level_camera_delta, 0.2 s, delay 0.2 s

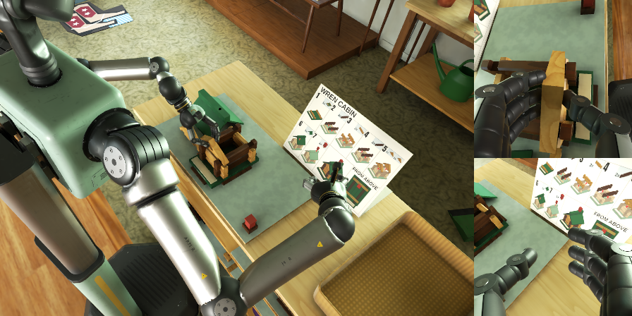R 272 887 600, 13 59 80, 99 0 -16, 36, tips 0 -28 144, 23 26 146, 0 26 147, -23 26 146. L -79 1013 858, 57 73 -39, -74 24 -63, 16, tips 0 17 144, 23 -17 146, 0 -17 146, -23 -17 146. Base. Camera 1181, 2 79 61, 100 -2 0

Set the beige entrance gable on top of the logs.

R500500500500500500499t500500500i500499500m500500500r500500500 L501502500500500500485t500480491i500512496m500513495r500512496 B500500500
